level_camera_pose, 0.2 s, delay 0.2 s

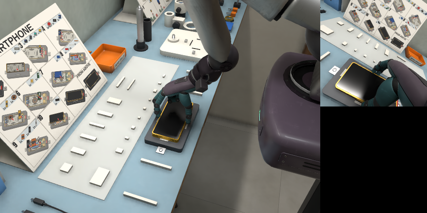R 41 641 681, -5 99 -14, -94 0 34, 74, tips 15 -1 125, 23 88 125, 6 88 125, -10 43 56, -22 42 51. Camera 674, 0 66 75, 100 -1 0
R510660420495599486406500534074t500500500i500500500m500500500r500500500l500500500

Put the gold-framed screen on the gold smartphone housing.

R510659420495599484406501534059t500517501i499491500m500492499l501499501
